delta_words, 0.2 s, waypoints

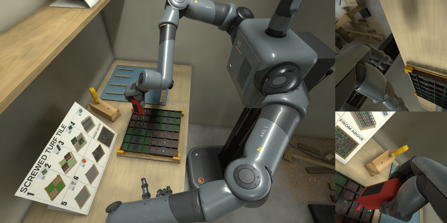R -155 622 581, 10 96 26, -94 1 33, 35, tips 18 20 123, 26 72 125, 6 71 125, -14 43 57. L -48 690 191, -1 24 97, -77 -63 14, 94, tips 17 8 123, 29 -101 125, 6 -103 125, -13 -40 67. Base. Camera 1726, 0 77 63, 100 0 0

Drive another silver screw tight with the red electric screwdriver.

R down 3 away 1 tipaway 0 close 15t505549477i498474492m500476490r500500500 L right 0 open 1t500500500i500500500m500500500r500500500 B500500500
